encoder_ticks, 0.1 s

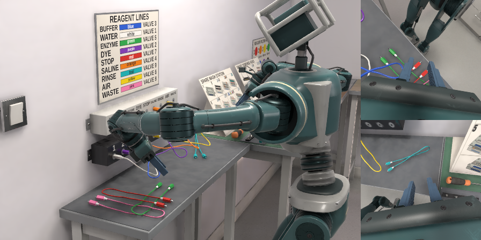R joints 103 108 -94 130 90 -64 3, 368 -396 1039, 54 19 -82, 34 -94 0, 30. L joints 96 59 -107 90 129 -93 -115, 386 269 969, -50 -39 -78, -61 80 -1, 35. Torso joints 407. Base. Camera -285 1499 1516, 43 -86 -26, -90 -45 1
3215,3279,980,3531,3075,1321,2083,30,3137,2716,826,3077,3518,991,737,35,407,0,0,2048

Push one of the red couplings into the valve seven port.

3214,3279,979,3531,3074,1322,2083,30,3122,2674,807,3029,3477,935,599,34,408,0,0,2048
